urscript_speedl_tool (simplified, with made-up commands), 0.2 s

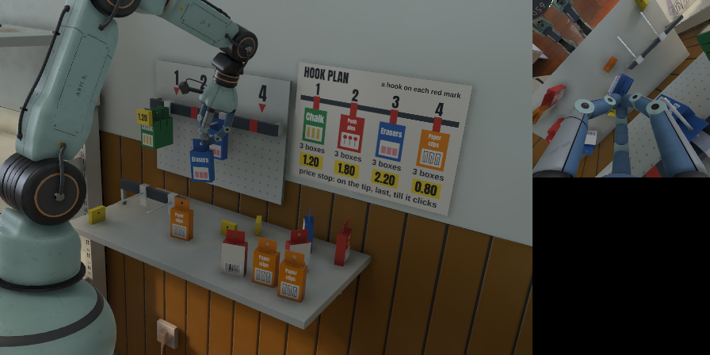R -126 360 1270, -26 96 9, 28 -2 96, 0, tips 0 -8 146, 6 4 146, -6 4 146. Base. Camera 626, 2 34 94, 100 -6 0

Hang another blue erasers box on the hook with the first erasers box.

speedl(in_tool([0.108, 0.080, -0.060, -0.23, 0.16, 0.87]), a=5)
rq_move(255)
set_thumb([0.000, 0.000, 0.000])
set_index([0.001, -0.006, 0.002])
set_middle([-0.005, -0.005, 0.000])
set_base([0.000, 0.000, 0.00])
